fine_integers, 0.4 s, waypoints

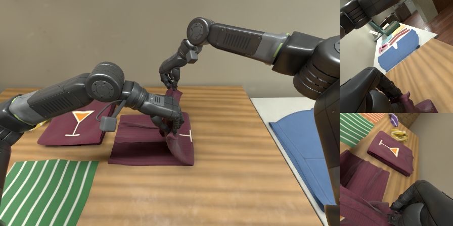R 545 -6 1022, -1 -8 -100, 20 98 -9, 0, tips 16 38 126, 23 52 126, 3 51 126, -12 48 122, -28 49 109. L 336 -7 1022, 0 -22 -98, -1 98 -22, 0, tips 14 -37 125, 22 -52 126, 4 -52 126, -13 -47 122, -28 -48 110. Base. Head 0 46. Camera 97 0 1372, 66 0 -75, 0 -100 0
54460,-566,102200,-3149,-31187,1347,0,1595,3793,12570,2252,5184,12617,341,5112,12569,-1246,4751,12194,-2796,4851,10946,33629,-664,102196,-124,31198,-3489,0,1438,-3714,12451,2206,-5248,12631,407,-5177,12578,-1294,-4745,12200,-2808,-4845,10961,0,0,0,-2,7994

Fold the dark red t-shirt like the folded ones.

54359,3575,99256,-3382,-31078,1628,0,1751,6412,11499,1970,3680,12001,458,4449,12263,-1244,4812,12187,-2783,4899,10937,33538,3480,99164,-57,31115,-4249,0,1720,-5948,11585,1994,-3818,12039,457,-4493,12217,-1284,-4702,12183,-2800,-4841,10961,-3,-14,2,-2,7994
